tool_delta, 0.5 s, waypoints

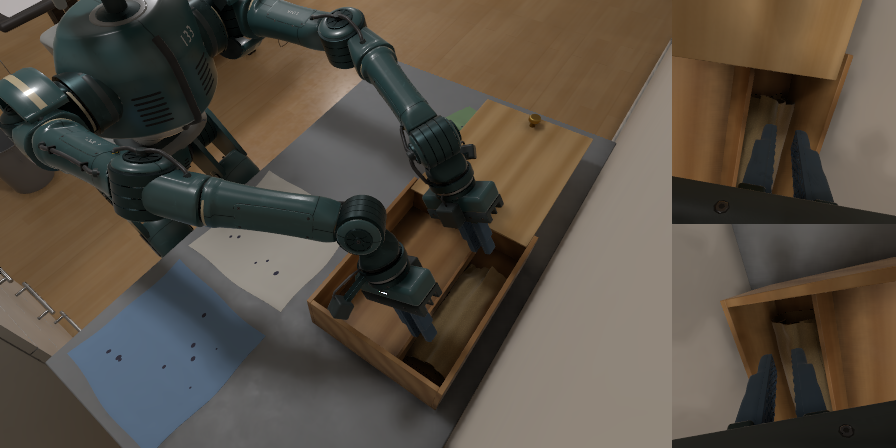R 90 638 267, 41 85 -33, -67 53 53, 16. L 206 638 416, 43 85 -32, 66 -53 -52, 15. Base. Camera 739, -5 80 59, 100 6 0

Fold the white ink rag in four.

R500499450493500500500 L501501451506500500500
